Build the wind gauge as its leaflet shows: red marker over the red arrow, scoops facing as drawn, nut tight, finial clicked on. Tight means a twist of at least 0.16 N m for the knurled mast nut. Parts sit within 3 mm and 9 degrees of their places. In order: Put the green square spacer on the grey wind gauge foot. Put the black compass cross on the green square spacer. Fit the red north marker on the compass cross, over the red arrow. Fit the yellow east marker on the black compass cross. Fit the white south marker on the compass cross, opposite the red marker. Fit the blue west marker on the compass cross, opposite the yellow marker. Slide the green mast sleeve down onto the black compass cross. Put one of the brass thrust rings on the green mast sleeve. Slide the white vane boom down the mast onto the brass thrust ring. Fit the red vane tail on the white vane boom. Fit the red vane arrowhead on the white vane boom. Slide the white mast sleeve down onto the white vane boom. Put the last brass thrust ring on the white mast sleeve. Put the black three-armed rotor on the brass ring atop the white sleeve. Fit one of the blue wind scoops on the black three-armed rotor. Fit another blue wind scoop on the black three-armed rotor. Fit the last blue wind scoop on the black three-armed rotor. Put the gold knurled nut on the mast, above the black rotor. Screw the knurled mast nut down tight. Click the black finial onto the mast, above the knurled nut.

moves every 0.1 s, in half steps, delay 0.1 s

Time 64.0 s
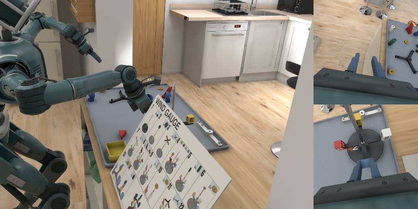C524 R501630503548586517533500406023e413587450 L426620658565573521531500405036e334577697

hold
hold
hold
R500500500500500500513
hold
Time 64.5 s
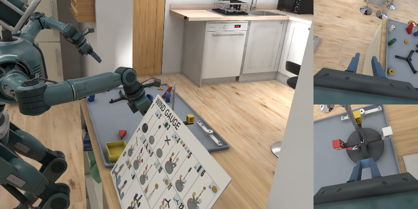C524 R501631503548586517533500406023e413587450 L426620658565573521531500405036e334577697

hold
hold
R500490500
R500472500
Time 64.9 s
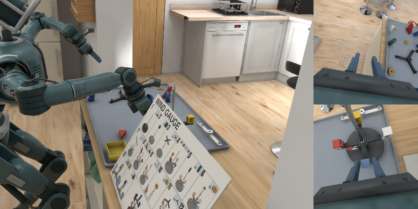C524 R501631503548586517533500406036e413587450 L426620658565573521531500405036e334577697

R500464507500498500500
R499466518502496499500
R491476541502494499500
R484488573500492497500e520476520
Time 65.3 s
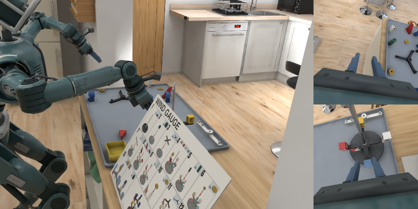C524 R501624505548586518534500406036e414586451 L426620658565573521531500405036e334577697

R481498596500492497500e524468527
R479502604502492496500
R478504605502490496500
R476506606502488496500
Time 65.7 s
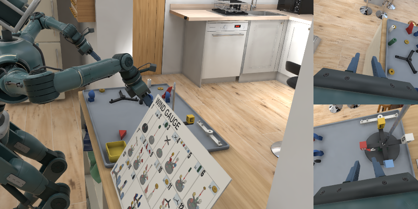C524 R497623521548585521539500408036e419580457 L426620658565573521531500405036e334577697

R477506608504488495500
R479506607504486495500e536474553
R478504605504486495500e535472559
R478504605504486495500e535478561
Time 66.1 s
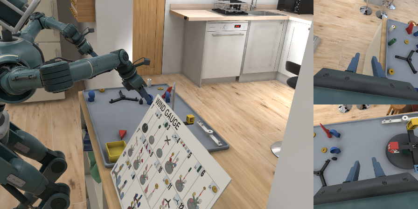C524 R491624548549583527548500412036e427575467 L426620658565573521531500405036e334577697

R477506608504486495500e535482569
R479504607504486495500
R476504606505488496500
R478504605505488496500
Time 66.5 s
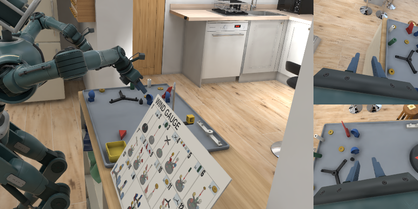C524 R486625571549580534557500418036e435571482 L426620658565573521531500405036e334578697

R476504606504486495500e523490580
R476504606504486495500e518492583
R476504606504488495500e515498585
R478504605505488496500e512504585
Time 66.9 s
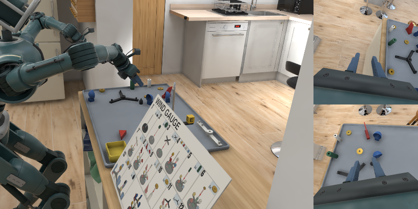C524 R481626595548578541565500424036e440569500 L426620658565573521531500405036e334577697

R479504607505488496500e508506586
R478504605503490498500e503508589
R477506601502490496500
R479504594502492496500
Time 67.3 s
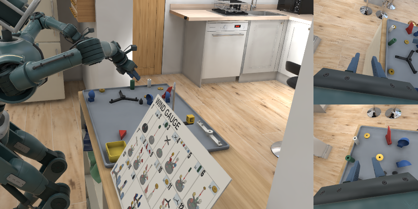C524 R476628618546576547571501429036e442570519 L426620658565573521531500405036e334577697

R483502579503494498500
R489502553
R496500528502498499500
R498500511502498499500
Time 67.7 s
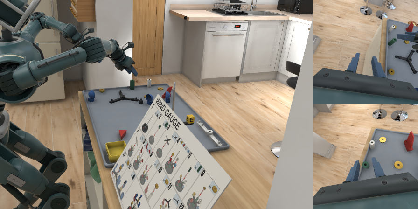C524 R472628635545574550574500433036e441573534 L426620658565573521531500405036e334577697

hold
hold
hold
hold
R500518500
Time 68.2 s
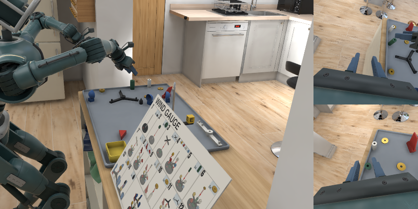C524 R472628636545574550574501433036e441574535 L426620658565573521531500405036e334577697

R500538500
R501550502
R501548502e503518508
R500540500e501514509
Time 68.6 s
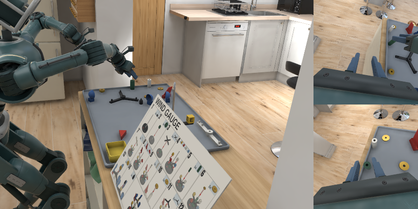C524 R472635636545574550574501433036e441577536 L426620658565573521531500405036e334577697

R500530500e501510504
R500518500e501508502
hold
hold
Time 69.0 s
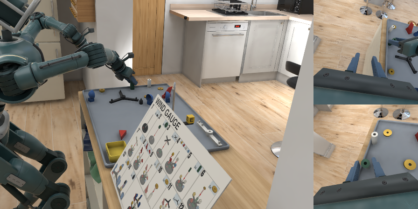C524 R472642637545574550574501433036e442579537 L426620658565573521531500405036e334578697

R500500500500500500464
hold
hold
hold
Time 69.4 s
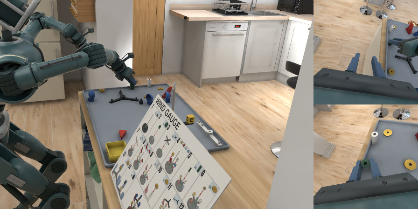C524 R472642637545574550574501433026e442580537 L426620658565573521531500405036e334577697

hold
hold
R499498498
R490486490
R484472477500502500500
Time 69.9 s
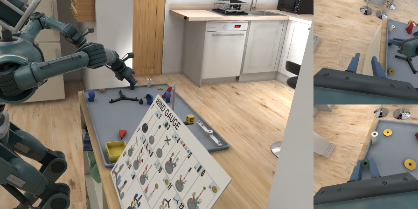C524 R472642636545574550574501433021e442580537 L426620658565573521531500405036e334577697

R490464463500506500500
R501460450500510500500
R517456428500512500500
R530454412498514501500e498466422
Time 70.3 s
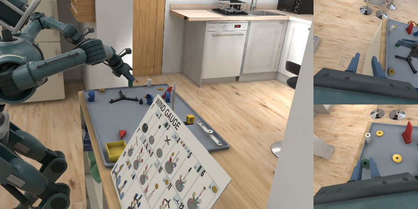C524 R470634627548574548571501429021e442574529 L426620658565573521531500405036e334578697

R539452405498516501500e494468418
R541452403500518500500e490472418
R543452402500520500500e487476421
R543454402498520501500e485482425
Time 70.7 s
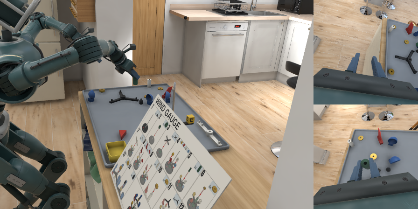C524 R479623606553573542562501421021e441567512 L426620658565573521531500405036e334578697

R543454402498520501500e483486429
R541452401500522500500e478486432
R540454402500522500500
R541454403500522500500
